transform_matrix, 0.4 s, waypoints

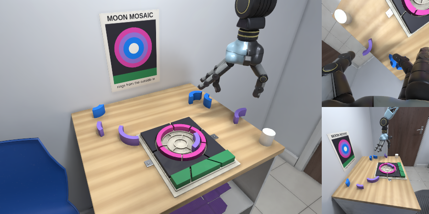R 675 -234 137, 0 0 -100, 58 82 -1, 108, tips 0 -70 176, 30 121 161, 0 61 178, -30 121 161. Base. Camera 161 209 470, 80 -25 -55, -30 -95 -1
matrix: -0.817 0.577 -0.004 0.675 0.577 0.817 -0.004 -0.234 0.001 -0.006 -1.000 0.137; gripper: 0.108; thumb: 0.000 -0.070 0.176; index: 0.030 0.121 0.161; middle: 0.000 0.061 0.178; ring: -0.030 0.121 0.161
base: 0.000 0.000 0.000

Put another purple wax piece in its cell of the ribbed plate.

matrix: -0.778 0.629 0.003 0.677 0.629 0.778 -0.004 -0.239 -0.005 -0.001 -1.000 0.127; gripper: 0.079; thumb: 0.000 -0.057 0.176; index: 0.030 0.125 0.157; middle: 0.000 0.043 0.172; ring: -0.030 0.124 0.157
